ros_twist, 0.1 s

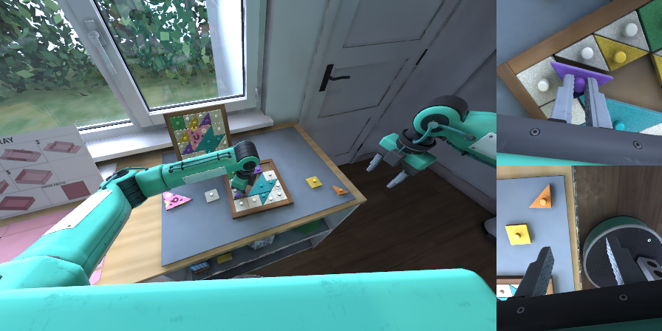R 432 -431 993, -1 0 -100, -92 -40 1, 60. L 506 9 827, 5 11 -99, 91 -42 0, 13. Base. Head -2 49. Camera 133 -5 1402, 66 -2 -75, -4 -100 0

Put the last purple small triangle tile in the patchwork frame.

right_twist: {linear: {x: 0.000, y: 0.000, z: 0.000}, angular: {x: 0.00, y: 0.00, z: 0.00}}
right_gripper: {position: 0.060}
left_twist: {linear: {x: -0.001, y: -0.004, z: -0.049}, angular: {x: 0.00, y: 0.01, z: -0.17}}
left_gripper: {position: 0.009}
cmd_vel: {linear: {x: 0.000, y: 0.000}, angular: {z: 0.00}}
head: {pan: 0.00, tilt: 0.00}
